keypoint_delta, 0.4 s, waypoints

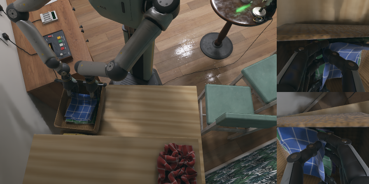R -475 1206 483, -3 96 -28, 11 28 95, 1, tips 0 -11 144, 23 -3 145, 0 8 147, -23 4 145. L -327 1205 468, -3 96 -27, -12 -28 -95, 0, tips 0 12 145, 23 3 144, 0 -6 148, -23 4 145. Base. Camera 2008, -2 93 38, 100 3 0

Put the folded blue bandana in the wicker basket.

R500496498497494473506510547t500481501i500529502m500520500r500524501 L499495498498496474507511546t500519500i500472502m500479498r500468501 B500500500
